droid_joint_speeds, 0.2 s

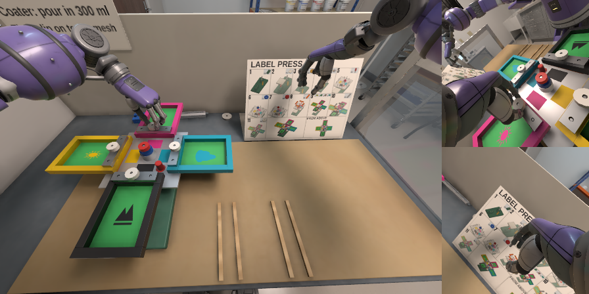R joints 142 59 -109 86 93 -55 14, 619 -304 228, 0 0 -100, 97 25 0, 39, tips 15 20 124, 24 73 125, 6 74 125, -10 40 66. L joints 119 42 -90 65 127 -89 -89, 549 199 153, 0 -1 -100, 37 93 -1, 20, tips 16 -31 123, 25 -68 126, 5 -63 124, -10 -41 57. Torso joints 388. Base. Head -3 50. Camera 178 -4 463, 64 -3 -76, -4 -100 0

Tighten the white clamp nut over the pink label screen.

[0.00, 0.00, 0.00, -0.01, 0.00, 0.00, 0.00, 0.59, 0.000, 0.000, 0.000, 0.000, 0.000, 0.000, 0.000, 0.000, 0.000, 0.000, 0.000, 0.000, -0.01, -0.01, 0.00, -0.02, 0.00, 0.00, -0.01, 0.94, 0.015, 0.095, 0.050, 0.010, -0.073, 0.032, -0.005, -0.034, 0.017, 0.000, 0.000, 0.000, 0.000, 0.000, 0.000, 0.00, 0.00, 0.00]
